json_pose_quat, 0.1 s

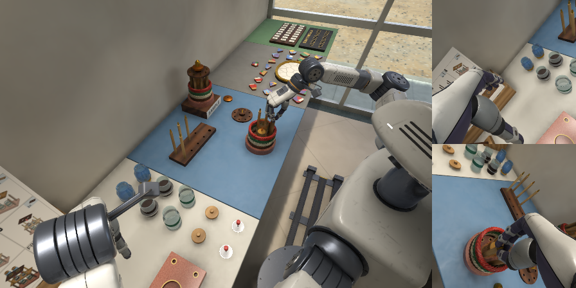R 480 -212 176, 0 0 -100, 56 83 0, 0, tips 13 39 123, 24 53 126, 6 49 124, -10 41 58, -21 41 52. L 411 471 329, 0 0 -100, -100 0 0, 96, tips 15 12 123, 21 -106 124, 4 -106 125, -13 -107 122, -28 -104 102. Base. Camera 122 426 792, 51 -44 -74, -68 -73 -3
{"right": {"position": [0.480, -0.212, 0.176], "rotation": [0.000, 0.294, 0.956, 0.002], "gripper": 0.000, "thumb": [0.013, 0.039, 0.123], "index": [0.024, 0.053, 0.126], "middle": [0.006, 0.049, 0.124], "ring": [-0.010, 0.041, 0.058], "little": [-0.021, 0.041, 0.052]}, "left": {"position": [0.411, 0.471, 0.329], "rotation": [0.000, 0.707, -0.707, 0.000], "gripper": 0.096, "thumb": [0.015, 0.012, 0.123], "index": [0.021, -0.106, 0.124], "middle": [0.004, -0.106, 0.125], "ring": [-0.013, -0.107, 0.122], "little": [-0.028, -0.104, 0.102]}, "base": [0.000, 0.000, 0.000]}

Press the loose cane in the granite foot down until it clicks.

{"right": {"position": [0.479, -0.213, 0.197], "thumb": [0.015, 0.045, 0.122], "index": [0.023, 0.049, 0.124], "middle": [0.006, 0.048, 0.124], "ring": [-0.011, 0.042, 0.057]}}
